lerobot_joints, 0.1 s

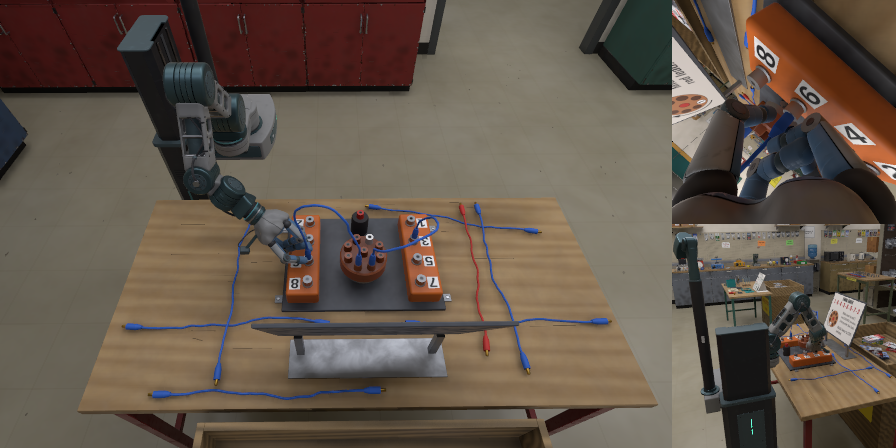R joints 88 2 33 126 -48 -3 -158, 313 -541 110, 74 -29 -60, 29 95 -10, 21, tips 0 -27 158, -15 0 130, 0 14 157, 23 0 97. Torso joints 570. Base. Camera 390 -1143 990, 1 62 -78, 100 -1 0
{"j1.pos": 88.2, "j2.pos": 2.2, "j3.pos": 33.4, "j4.pos": 126.2, "j5.pos": -48.3, "j6.pos": -3.1, "j7.pos": -158.4, "grip.pos": 13, "thumb_x.pos": 0.0, "thumb_y.pos": -26.6, "thumb_z.pos": 157.5, "index_x.pos": -14.8, "index_y.pos": 0.0, "index_z.pos": 129.7, "middle_x.pos": 0.0, "middle_y.pos": 13.6, "middle_z.pos": 157.3, "ring_x.pos": 22.7, "ring_y.pos": 0.0, "ring_z.pos": 97.0, "t1.pos": 570.2, "forward.pos": 0.0, "left.pos": 0.0, "turn_left.pos": 0.0}

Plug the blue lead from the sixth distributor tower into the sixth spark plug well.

{"j1.pos": 89.5, "j2.pos": 2.4, "j3.pos": 32.3, "j4.pos": 127.6, "j5.pos": -48.9, "j6.pos": -2.4, "j7.pos": -159.5, "grip.pos": 15, "thumb_x.pos": 0.0, "thumb_y.pos": -27.2, "thumb_z.pos": 157.4, "index_x.pos": -17.2, "index_y.pos": 0.0, "index_z.pos": 127.1, "middle_x.pos": 0.0, "middle_y.pos": 18.6, "middle_z.pos": 159.3, "ring_x.pos": 23.5, "ring_y.pos": 0.0, "ring_z.pos": 99.4, "t1.pos": 570.2, "forward.pos": 0.0, "left.pos": 0.0, "turn_left.pos": 0.0}
